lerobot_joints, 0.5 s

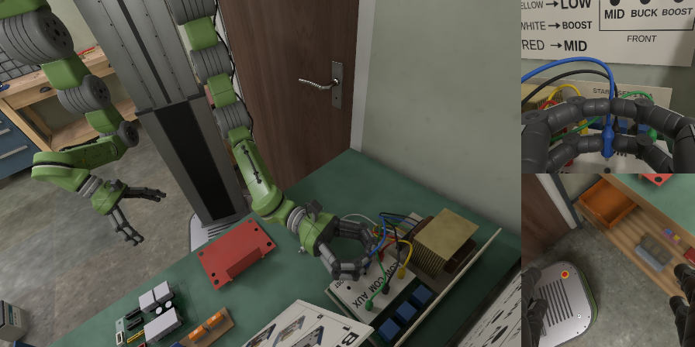R joints 9 -9 -12 137 86 -136 78, 364 -105 53, 18 52 -83, 92 -38 -4, 126, tips 18 -74 147, 18 74 147, -18 74 147, -18 -74 147. L joints 6 9 11 59 63 35 12, 701 377 93, 83 56 0, 56 -83 0, 0, tips 19 7 131, 18 -5 131, -18 -11 129, -18 11 129. Torso joints 728. Base. Camera 889 209 560, -74 4 -67, 23 95 -19
{"right_j1.pos": 9.4, "right_j2.pos": -8.6, "right_j3.pos": -11.6, "right_j4.pos": 136.8, "right_j5.pos": 85.6, "right_j6.pos": -135.7, "right_j7.pos": 77.9, "right_grip.pos": 100, "right_thumb_x.pos": 18.4, "right_thumb_y.pos": -73.8, "right_thumb_z.pos": 146.7, "right_index_x.pos": 18.4, "right_index_y.pos": 73.6, "right_index_z.pos": 146.7, "right_middle_x.pos": -18.4, "right_middle_y.pos": 73.6, "right_middle_z.pos": 146.7, "right_ring_x.pos": -18.4, "right_ring_y.pos": -73.7, "right_ring_z.pos": 146.7, "left_j1.pos": 5.5, "left_j2.pos": 9.1, "left_j3.pos": 11.4, "left_j4.pos": 59.3, "left_j5.pos": 62.7, "left_j6.pos": 34.7, "left_j7.pos": 11.8, "left_grip.pos": 0, "left_thumb_x.pos": 18.7, "left_thumb_y.pos": 7.0, "left_thumb_z.pos": 131.2, "left_index_x.pos": 18.4, "left_index_y.pos": -5.0, "left_index_z.pos": 131.0, "left_middle_x.pos": -18.4, "left_middle_y.pos": -10.8, "left_middle_z.pos": 129.3, "left_ring_x.pos": -18.4, "left_ring_y.pos": 10.9, "left_ring_z.pos": 129.5, "t1.pos": 728.5, "forward.pos": 0.0, "left.pos": 0.0, "turn_left.pos": 0.0}

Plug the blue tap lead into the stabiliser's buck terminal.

{"right_j1.pos": 9.4, "right_j2.pos": -8.5, "right_j3.pos": -11.6, "right_j4.pos": 136.8, "right_j5.pos": 85.7, "right_j6.pos": -135.7, "right_j7.pos": 77.9, "right_grip.pos": 100, "right_thumb_x.pos": 18.4, "right_thumb_y.pos": -73.8, "right_thumb_z.pos": 146.7, "right_index_x.pos": 18.4, "right_index_y.pos": 73.6, "right_index_z.pos": 146.7, "right_middle_x.pos": -18.4, "right_middle_y.pos": 73.6, "right_middle_z.pos": 146.7, "right_ring_x.pos": -18.4, "right_ring_y.pos": -73.6, "right_ring_z.pos": 146.7, "left_j1.pos": 5.5, "left_j2.pos": 10.0, "left_j3.pos": 10.2, "left_j4.pos": 58.4, "left_j5.pos": 60.8, "left_j6.pos": 35.2, "left_j7.pos": 13.8, "left_grip.pos": 0, "left_thumb_x.pos": 18.6, "left_thumb_y.pos": -12.1, "left_thumb_z.pos": 115.5, "left_index_x.pos": 18.4, "left_index_y.pos": 22.9, "left_index_z.pos": 105.9, "left_middle_x.pos": -18.4, "left_middle_y.pos": 15.9, "left_middle_z.pos": 109.3, "left_ring_x.pos": -18.4, "left_ring_y.pos": -16.2, "left_ring_z.pos": 109.3, "t1.pos": 728.5, "forward.pos": 0.1, "left.pos": 0.0, "turn_left.pos": 0.0}
